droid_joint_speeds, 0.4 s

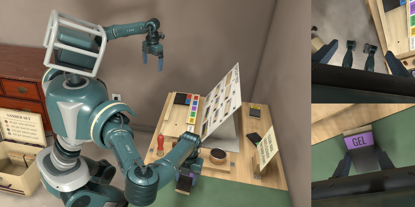R joints 71 116 -83 134 -91 77 -10, 221 -442 16, -1 0 -100, 48 -88 0, 55. L joints 117 17 -90 73 -67 104 -120, 481 58 263, 0 0 -100, 0 -100 0, 110. Torso joints 276. Base. Camera -324 -861 845, 55 62 -56, 75 -67 1

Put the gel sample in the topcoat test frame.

[0.23, -0.21, 0.34, 0.05, 0.26, 0.47, 0.68, 0.59, 0.00, 0.00, 0.00, 0.00, 0.00, 0.00, 0.00, 0.00, 0.002, 0.000, 0.000, 0.000]
